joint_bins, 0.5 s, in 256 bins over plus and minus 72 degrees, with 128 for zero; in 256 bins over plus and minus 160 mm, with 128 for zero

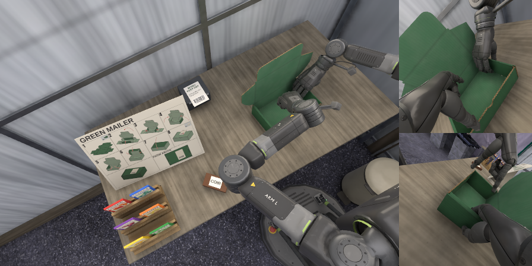R joints 72 30 -81 56 114 -74 -84, 535 -162 29, -1 0 -100, -18 98 0, 12, tips 16 51 120, 21 79 125, 4 78 125, -13 76 121, -28 80 110. L joints 73 23 -83 107 37 -78 67, 476 -12 111, 6 0 -100, -95 30 -5, 71, tips 15 12 123, 15 -104 124, 6 -43 74, -10 -41 66, -21 -39 60. Torso joints 343. Base. Camera 178 430 1008, 39 -8 -92, -44 -89 -11

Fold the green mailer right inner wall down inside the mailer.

128 128 128 128 128 128 128 0 128 128 128 128 127 128 128 128 128 129 127 128 128 128 128 130 119 118 133 115 128 123 187 128 128 128 128 128 128 128 128 128 128 128 128 128 128 128 128 128 128 128
